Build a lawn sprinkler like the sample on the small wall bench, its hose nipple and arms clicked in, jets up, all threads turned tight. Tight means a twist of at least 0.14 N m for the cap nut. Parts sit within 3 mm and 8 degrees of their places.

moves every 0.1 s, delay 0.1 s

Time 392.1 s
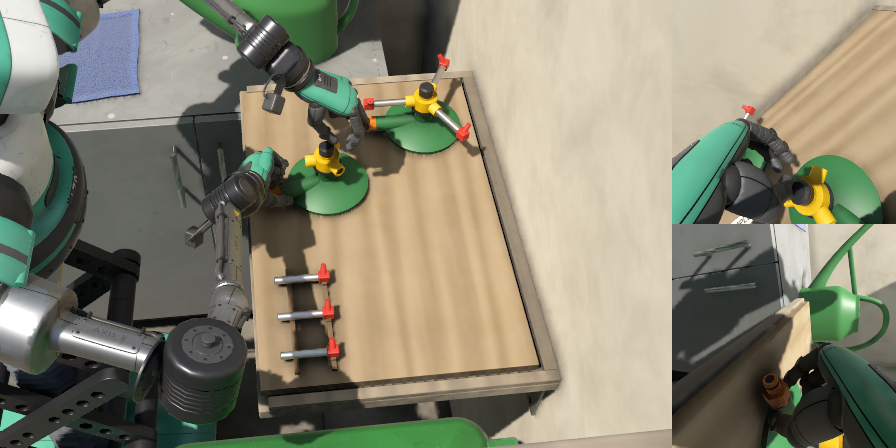C552 R482786486561575525462500593009t516532624i517568624m506545562r490543556l478542551e465727370 L504764494501600500400501502014t514456619i525427625m506429625r490460564l478460556e425725562

Lt502538506
Rt500518493i501484495 Lt503541505i499500500l501500501
L493510498t504541504i499502500m500502500
L490517496500498503500t506540503
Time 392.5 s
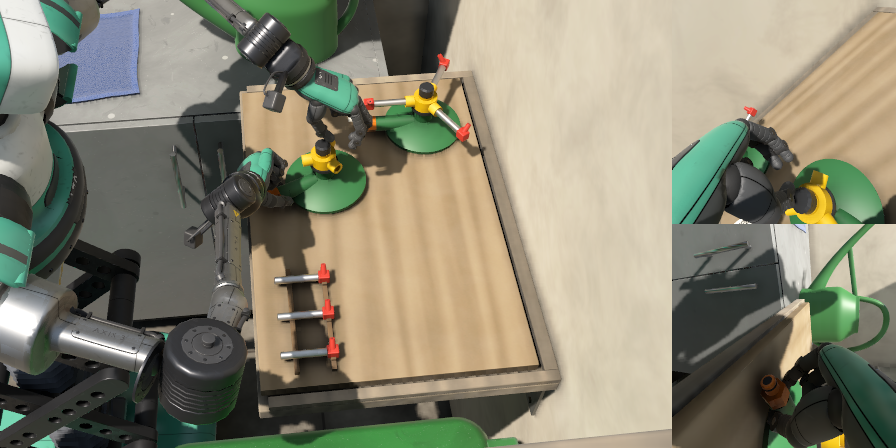C552 R481786486561575525462500592010t515532624i517568624m506545562r490543556l478542551e465727370 L504763494502600500400502502023t513464620i524426625m506426625r490460566l478460558e425725562

L487523495500493504500t507540502l500501501
L487523494500484504500t509541502
L488519494500474504500t511545503e517506488
L489518494500463504500t510549504e525506482
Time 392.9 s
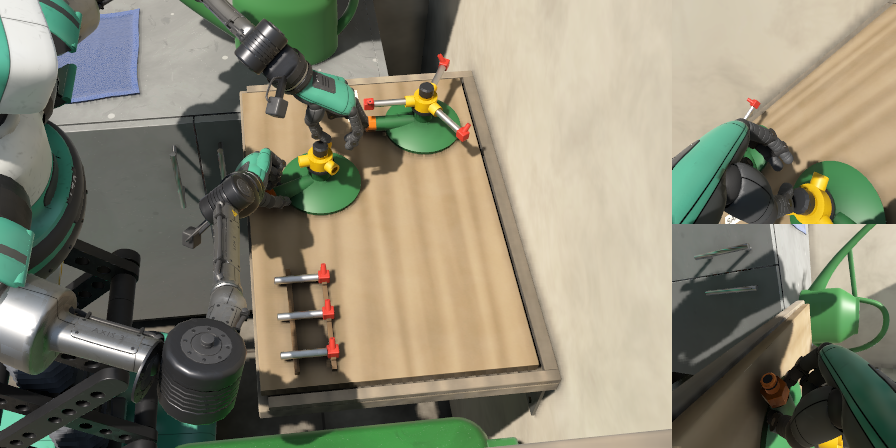C552 R481786486561575526462499592009t516532623i516568624m506545562r490543556l478542551e465727370 L503765494501600500401501490020t511463618i523428625m506428625r490460566l479461559e427726561

L490518494500459503500t509550503
L491518494501473503500t508550503
L492519495501490503500t504549502
Rt499517495i502483496 Lt501549502
